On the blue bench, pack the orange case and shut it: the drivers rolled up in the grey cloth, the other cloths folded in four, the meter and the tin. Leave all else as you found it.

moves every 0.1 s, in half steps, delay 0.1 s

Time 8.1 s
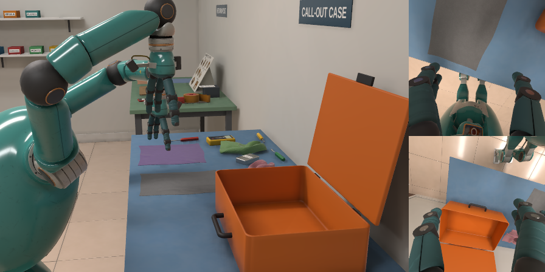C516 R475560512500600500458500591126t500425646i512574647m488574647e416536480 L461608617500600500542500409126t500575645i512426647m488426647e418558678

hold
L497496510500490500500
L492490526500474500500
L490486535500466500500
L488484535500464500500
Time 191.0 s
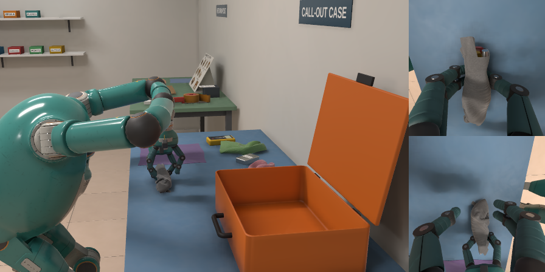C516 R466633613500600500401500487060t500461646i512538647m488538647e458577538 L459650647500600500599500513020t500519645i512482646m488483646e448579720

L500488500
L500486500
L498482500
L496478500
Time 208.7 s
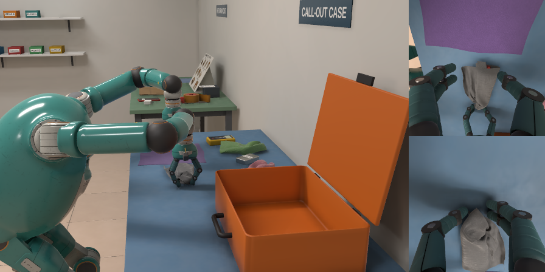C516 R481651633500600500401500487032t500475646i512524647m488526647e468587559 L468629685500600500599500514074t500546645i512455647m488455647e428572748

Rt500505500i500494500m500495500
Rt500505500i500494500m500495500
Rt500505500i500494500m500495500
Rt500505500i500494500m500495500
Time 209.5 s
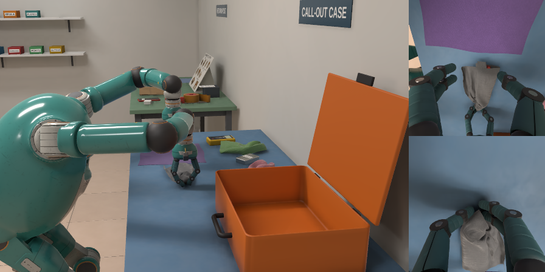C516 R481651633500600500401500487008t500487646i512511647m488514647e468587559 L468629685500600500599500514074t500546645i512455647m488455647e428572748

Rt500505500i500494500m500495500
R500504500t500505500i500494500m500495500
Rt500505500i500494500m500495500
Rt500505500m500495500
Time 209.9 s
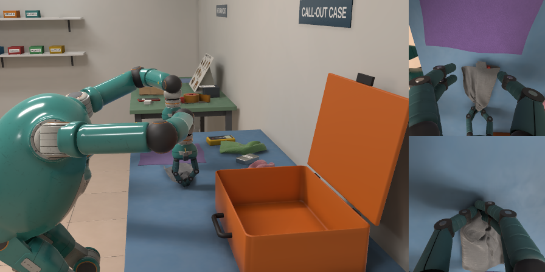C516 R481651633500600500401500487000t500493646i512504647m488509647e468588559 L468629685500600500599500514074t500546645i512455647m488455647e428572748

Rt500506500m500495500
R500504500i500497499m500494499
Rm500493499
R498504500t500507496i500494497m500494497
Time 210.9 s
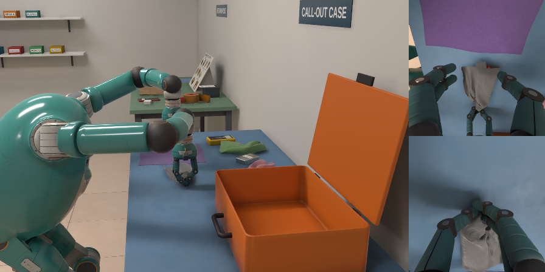C516 R481651633500600500401500487000t500495646i512501647m488507648e468587559 L468629685500600500599500514074t500546645i512455647m488455647e428572748

hold
hold
hold
hold
hold
R500502500
hold
hold
R500504500
hold
hold
hold
R500502500
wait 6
R500500500
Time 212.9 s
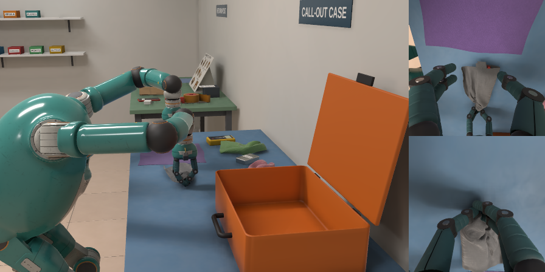C516 R481651633500600500401500487000t500496646i512501647m488507648e468587559 L468629685500600500599500514074t500546645i512455647m488455647e428572748

R500496500
R500492500
R500488500
R500486500
R500486500
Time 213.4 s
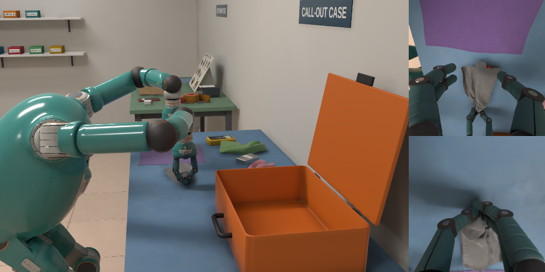C516 R481649633500600500401500487000t500496646i512501647m488507648e468587559 L468629685500600500599500514074t500546645i512455647m488455647e428572748

R500488500
R500486502504500502500
R500484502506500502500
R500484502506500500500
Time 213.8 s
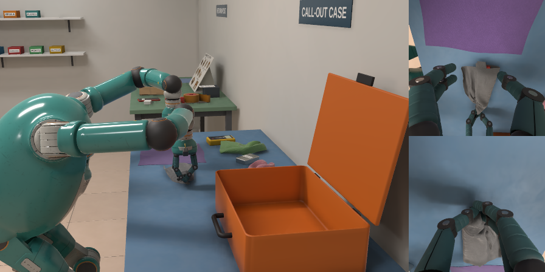C516 R481646633500600501401500487000t500496646i512501647m488507648e468585559 L468629685500600500599500514074t500546645i512455647m488455647e428572748

R500486502506500500500
R500486502506500500500
R500486502506500500500
R500484502506500500500
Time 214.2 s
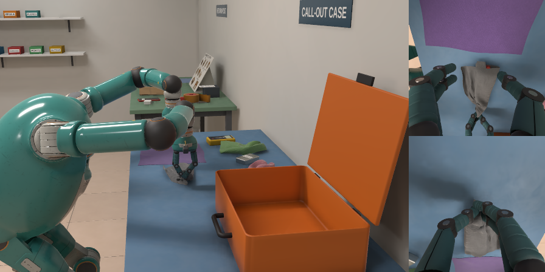C516 R481643634499600505401500487000t500496646i512501647m488507648e467585557 L468629685500600500599500514074t500546645i512455647m488455647e428572748

R500484502506500502500
R500484502506500502500
R500486502506500500500
R500486502506500500500
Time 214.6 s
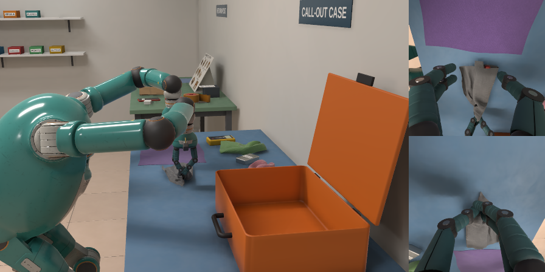C516 R481639634498600510401499487000t500496646i512501647m488507648e466584555 L468629685500600500599500514074t500546645i512455647m488455647e428572748

R500486502506500500500
R500486504506500500500
R500486504506500500500
R500484504
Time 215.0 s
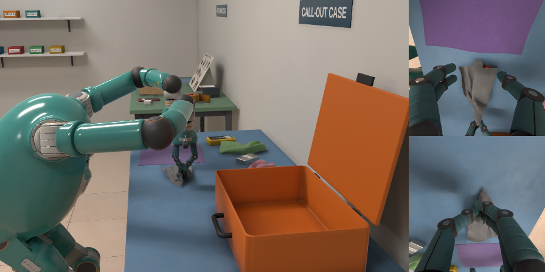C516 R481636635498599514401500487000t500496646i512501647m488507648e466583553 L468629685500600500599500514074t500546645i512455647m488455647e428572748

R498486506504500502500
R498486506506500502500
R500486504
R500484504504500500500
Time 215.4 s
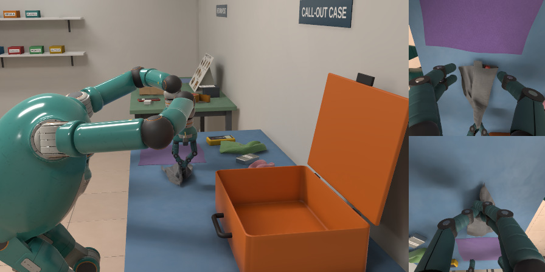C516 R481633636497598518401499487000t500496646i512501647m488507648e466583553 L468629685500600500599500514074t500546645i512455647m488455647e428572748

R500484506506500500500
R500486506
R500486504504500500500
R500486504506500500500
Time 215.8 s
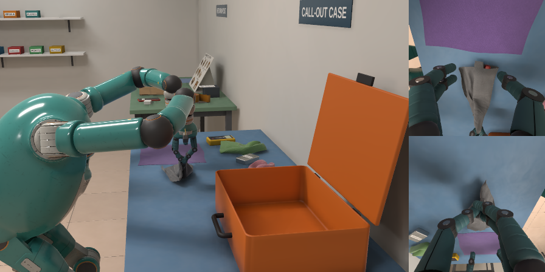C516 R481630637497598521401500487000t500496646i512501647m488507648e465582553 L468629685500600500599500514074t500546645i512455647m488455647e428572748

R500486504
R498486506504500500500
R498486506504500500500
R500492502
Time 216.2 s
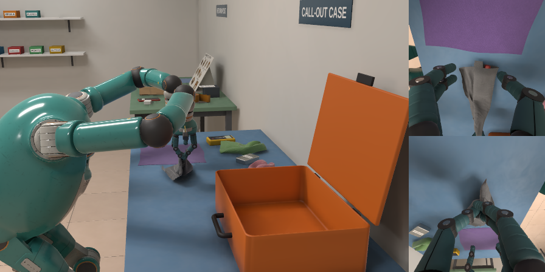C516 R480627639497597524401500487000t500497646i512501647m488507648e465581552 L468629685500600500599500514074t500546645i512455647m488455647e428572748

hold
hold
hold
hold
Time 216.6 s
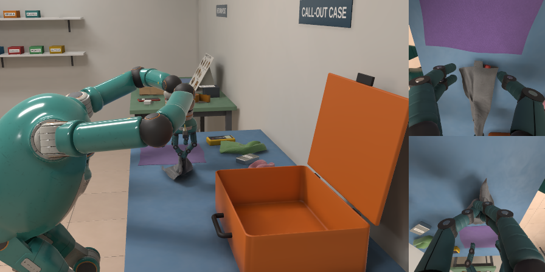C516 R481626639497597525401500487000t500497646i512501647m488507648e465581552 L468629685500600500599500514074t500546645i512455647m488455647e428572748

hold
hold
hold
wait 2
R500494504504500500500
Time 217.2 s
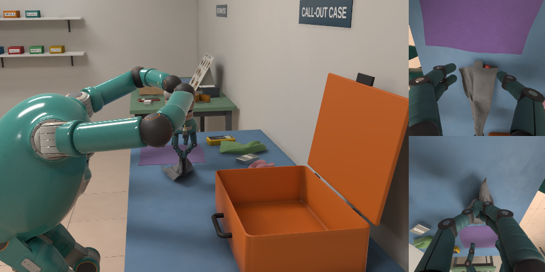C516 R480626639497597525401500487000t500497646i512501647m488506648e465581552 L468629685500600500599500514074t500546645i512455647m488455647e428572748

R500486506
R500484504504500500500
R500484506506500500500
R500484506506500502500
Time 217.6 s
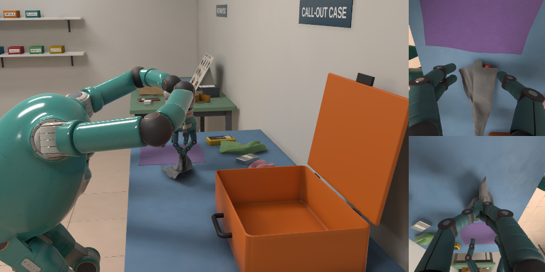C516 R480623640496596528401500487000t500497646i512501647m488506648e465580552 L468629685500600500599500514074t500546645i512455647m488455647e428572748

R500484506504500502500
R500484506504500500500
R500484506506500500500
R500484504
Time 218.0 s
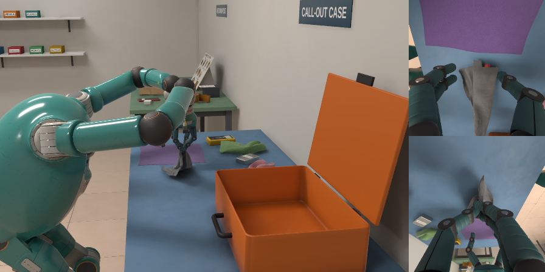C516 R480619641495595532401499487000t500497646i512501647m488506648e465580552 L468629685500600500599500514074t500546645i512455647m488455647e428572748

R502484504504500500500
R502484506506498500500
R500484506506500500500
R500484506504500500500
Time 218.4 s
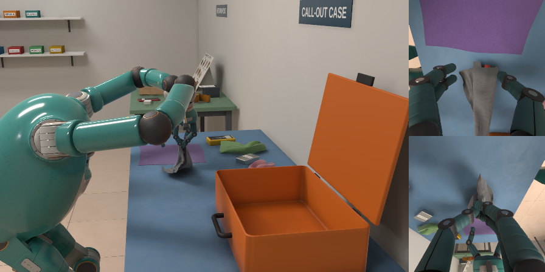C516 R480616643495593535401500486000t500497646i512501647m488506648e465579552 L468629685500600500599500514074t500546645i512455647m488455647e428572748

R500486506504500500500
R500492504
hold
hold
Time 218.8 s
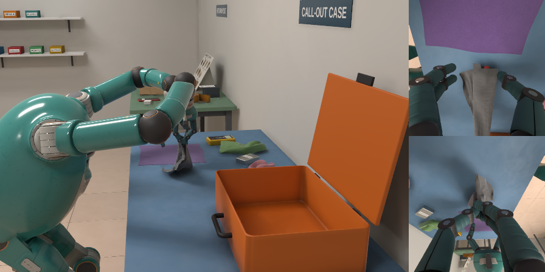C516 R480613644495593537401500487000t500497646i512501647m488506648e465578552 L468629685500600500599500514074t500546645i512455647m488455647e428572748

hold
hold
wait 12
R500494498
R500490498
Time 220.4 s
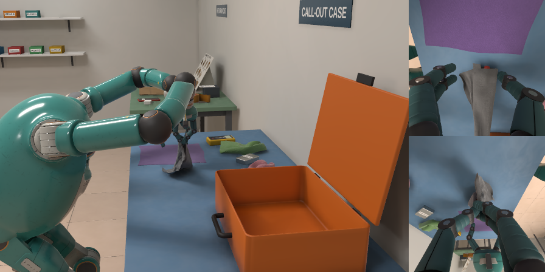C516 R480614644495593537401500487000t500497646i512501647m488506648e465578552 L468629685500600500599500514074t500546645i512455647m488455647e428572748

R500488498
R500488498
R500488496
R500488496
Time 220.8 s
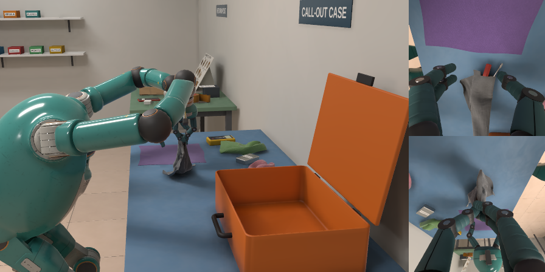C516 R480611643495593537401500487000t500497646i512501647m488506648e464577552 L468629685500600500599500514074t500546645i512455647m488455647e428572748

R500488498
R500488498
R500488498
R500488496
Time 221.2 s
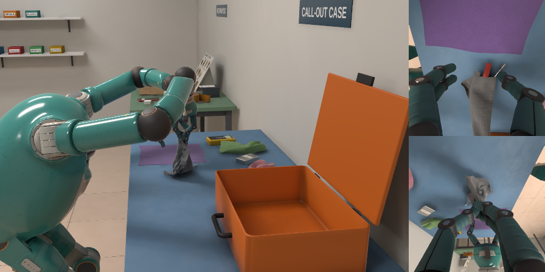C516 R480609643495593537401500487000t500497646i512501647m488506648e464576552 L468629685500600500599500514074t500546645i512455647m488455647e428572748

R502492492
R503496488
R501500486
R501500488
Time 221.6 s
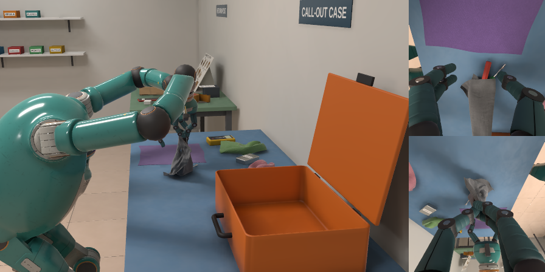C516 R481607641495593537401500487000t500497646i512501647m488506648e464576551 L468629685500600500599500514074t500546645i512455647m488455647e428572748

R501498488
R501498486e493490488
R501498486e493494486
R503498486
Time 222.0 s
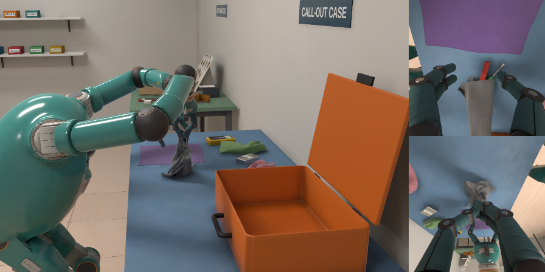C516 R481607638495593537401500487000t500497646i512501647m488506648e462575548 L468629685500600500599500514074t500546645i512455647m488455647e428572748

R503498486
R501498488
R501498488
R501498488
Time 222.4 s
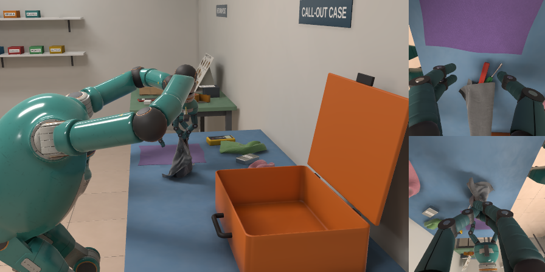C516 R482606635495593537401500487000t500497646i512501647m488506648e462575546 L468629685500600500599500514074t500546645i512455647m488455647e428572748

R500498492
hold
hold
hold
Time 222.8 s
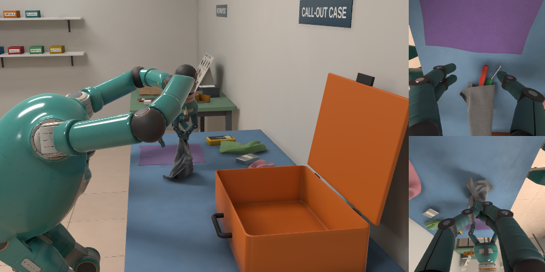C516 R482606633495593537401500487000t500497646i512501647m488506648e461575544 L468629685500600500599500514074t500546645i512455647m488455647e428572748

hold
hold
hold
hold
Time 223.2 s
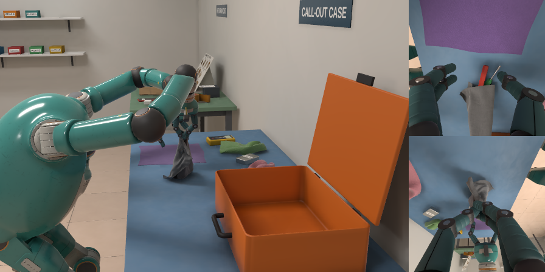C516 R482606633495593537401500487000t500497646i512501647m488506648e461575544 L468629685500600500599500514074t500546645i512455647m488455647e428572748

hold
R500500492
R501498484
R501498480
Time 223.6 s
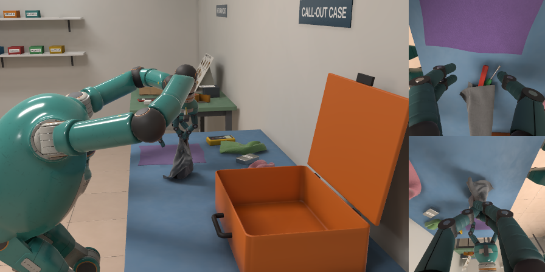C516 R482606633495593537401500487000t500497646i512501647m488506648e461575544 L468629685500600500599500514074t500546645i512455647m488455647e428572748

R501498482498500500500
R501498482
R501498482
R501498482
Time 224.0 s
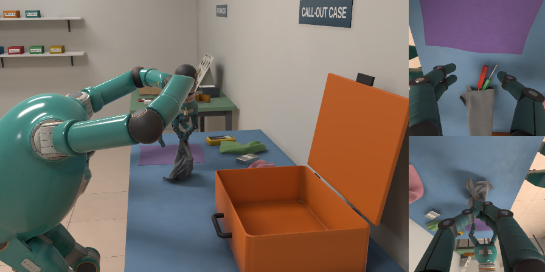C516 R482606629495593536401500487000t500497646i512501647m488506648e459575541 L468629685500600500599500514074t500546645i512455647m488455647e428572748

R501498482498500500500
R501498482
R501498482
R501498482
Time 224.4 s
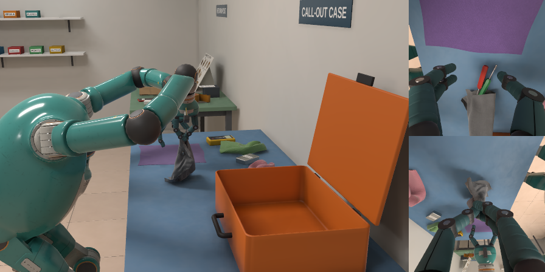C516 R482605625495593536401500487000t500497646i512501647m488506648e458575538 L468629685500600500599500514074t500546645i512455647m488455647e428572748

R501498482498500500500
R501498482
R499498482
R501498482
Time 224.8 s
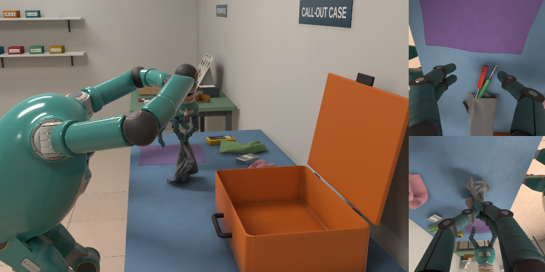C516 R483605621495594535401500487000t500497646i512501647m488506648e456575536 L468629685500600500599500514074t500546645i512455647m488455647e428572748

R501498480498500498500
R499498480
R497500478496500500500
R497500478
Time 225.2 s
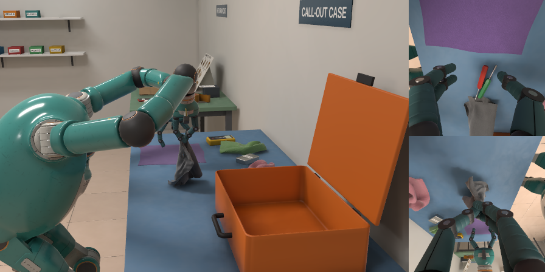C516 R482604617496594534401501487000t500497646i512501647m488506648e454575533 L468629685500600500599500514074t500546645i512455647m488455647e428572748

R497500478496500500500
R497500478496500500500
R497500478496500500500
R497500478496500500500
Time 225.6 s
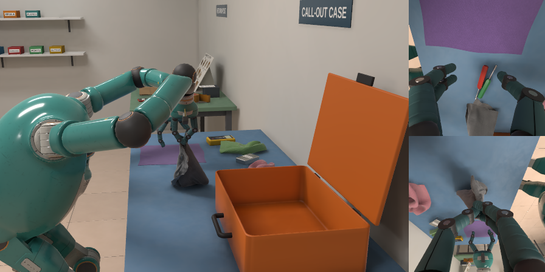C516 R482604611496595531401500487000t500497646i512501647m488506648e452575530 L468629685500600500599500514074t500546645i512455647m488455647e428572748

R497500476496500500500
R497500476496500500500
R497500478496500500500
R497498478496500500500
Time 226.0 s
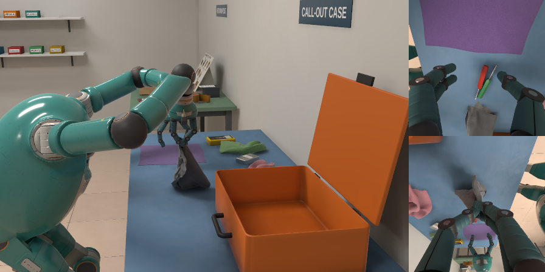C516 R481605606497596528401500487000t500497646i512501647m488506648e450574527 L468629685500600500599500514074t500546645i512455647m488455647e428572748

R497498480496500500500
R499500488
hold
hold
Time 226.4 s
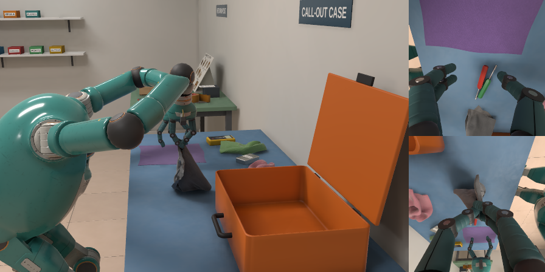C516 R481604602497596526401500487000t500497646i512501647m488506648e448574525 L468629685500600500599500514074t500546645i512455647m488455647e428572748

R500500500
hold
hold
hold
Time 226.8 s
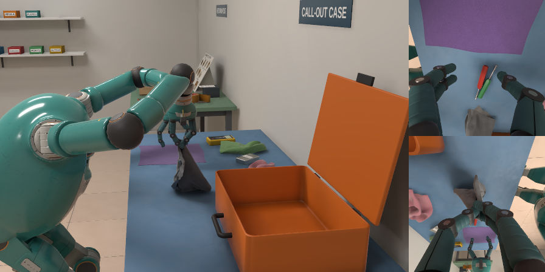C516 R481604602497596526401500487000t500497646i512501647m488506648e448574525 L468629685500600500599500514074t500546645i512455647m488455647e428572748

hold
hold
hold
hold
hold
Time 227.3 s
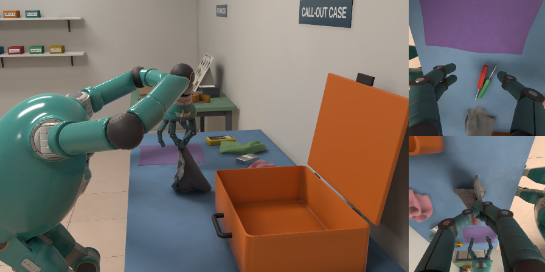C516 R481604602497596526401500487000t500497646i512501647m488506648e448574525 L468629685500600500599500514074t500546645i512455647m488455647e428572748

hold
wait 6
R497508488
R495516476
R494518470
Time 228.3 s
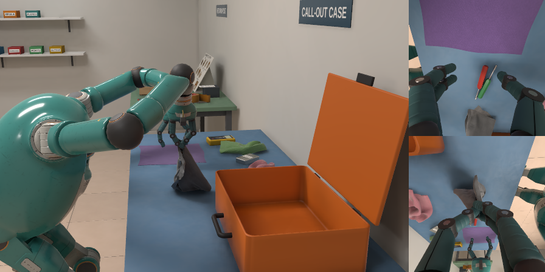C516 R481605601497597526401500487000t500497646i512501647m488506648e448574524 L468629685500600500599500514074t500546645i512455647m488455647e428572748

R494518470
R494518472
R496520472
R496520470498500500500
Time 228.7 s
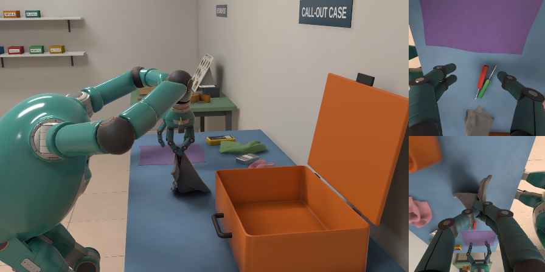C516 R480609595497596526401500487000t500497646i512501647m488506648e443575519 L468629685500600500599500514074t500546645i512455647m488455647e428572748

R494520470
R495520476
R497522478
R497524478
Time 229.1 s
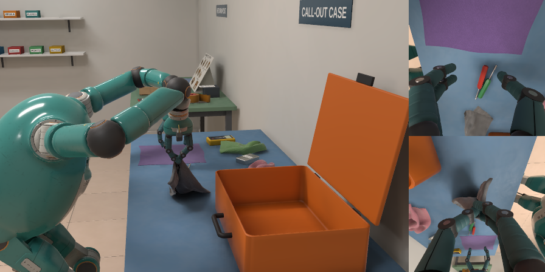C516 R478614588497597525401500487000t500497646i512501647m488506648e438576514 L468629685500600500599500514074t500546645i512455647m488455647e428572748

R497524478
R497524480
R495524480
R497524480
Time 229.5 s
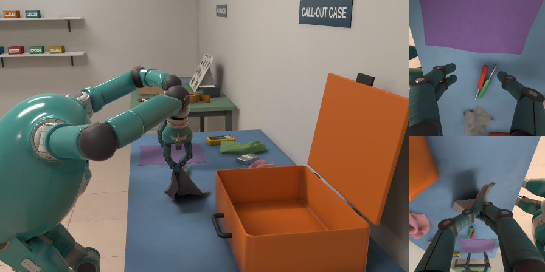C516 R478619584497597525401500487000t500497646i512501647m488506648e434577511 L468629685500600500599500514074t500546645i512455647m488455647e428572748

R497524478
R497524478
R497524478
R497524480
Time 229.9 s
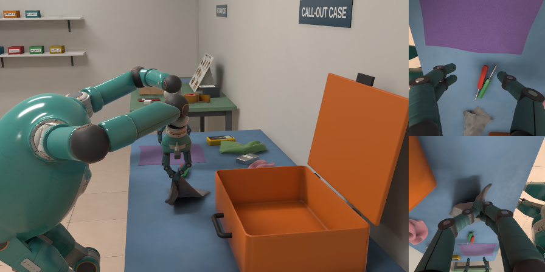C516 R477624579497597525401500487000t500497646i512501647m488506648e429577508 L468629685500600500599500514074t500546645i512455647m488455647e428572748

R497524480
R499524482
R499524484
R499524488
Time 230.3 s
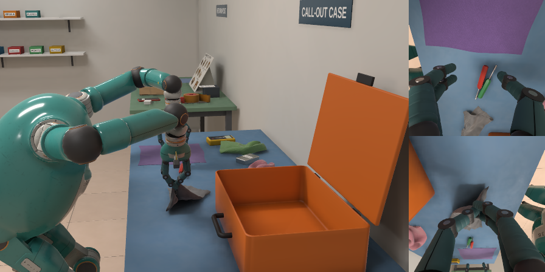C516 R477630574497597525401500487000t500497646i512501647m488506648e426577506 L468629685500600500599500514074t500546645i512455647m488455647e428572748

R499524488
R499524486
R501524486
R501524486
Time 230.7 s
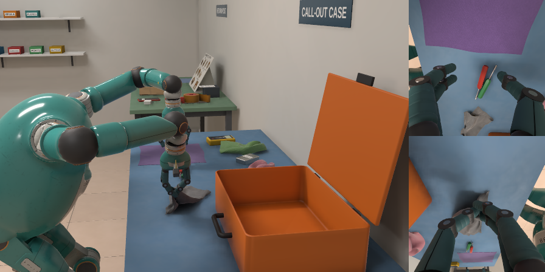C516 R477635571497597525401500487000t500497646i512501647m488506648e423577505 L468629685500600500599500514074t500546645i512455647m488455647e428572748

R501524486
R499524486
R499524488
R499524488
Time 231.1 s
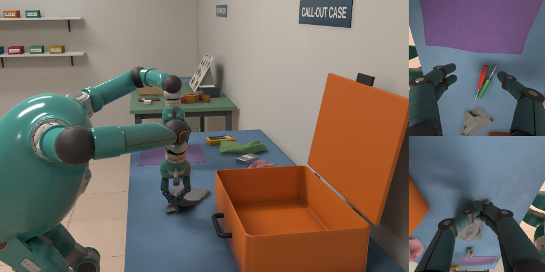C516 R477641568497597525401500487000t500497646i512501647m488506648e422577504 L468629685500600500599500514074t500546645i512455647m488455647e428572748

R501522488
R500514492
hold
hold
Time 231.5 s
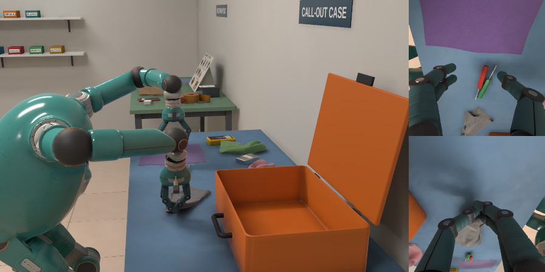C516 R477645566497597525401500487000t500497646i512501647m488506648e421578504 L468629685500600500599500514074t500546645i512455647m488455647e428572748

hold
hold
hold
hold
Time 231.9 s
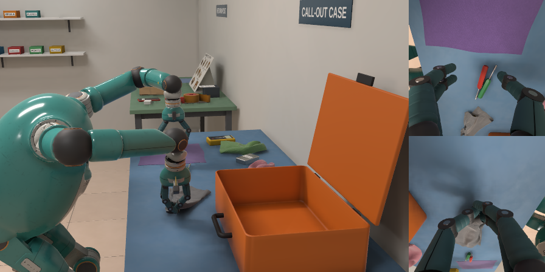C516 R476645566497597525401500487000t500497646i512501647m488506648e421578504 L468629685500600500599500514074t500546645i512455647m488455647e428572748

hold
hold
Rt500511494i500492495m500490495
Rt500499497i500503498m500500497
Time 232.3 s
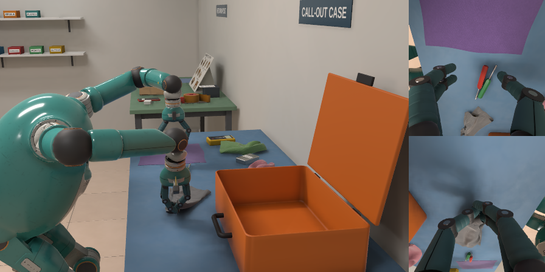C516 R476645566497597525401500487000t500497646i512501647m488506648e421578504 L468629685500600500599500514074t500546645i512455647m488455647e428572748

Rt500486500i500515500m500511499
Rt500482501i500517500m500514500
Rt500482501i500516501m500515501
Rt500491500m500508500
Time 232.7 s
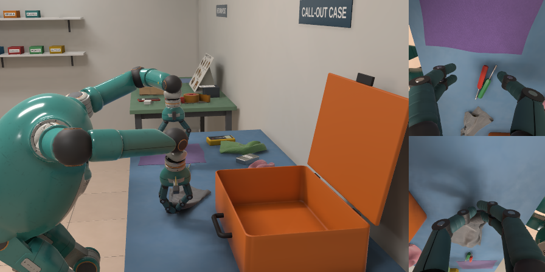C516 R477645566497597525401500487008t500487645i512511646m488513646e421578504 L468629685500600500599500514074t500546645i512455647m488455647e428572748

hold
hold
hold
hold
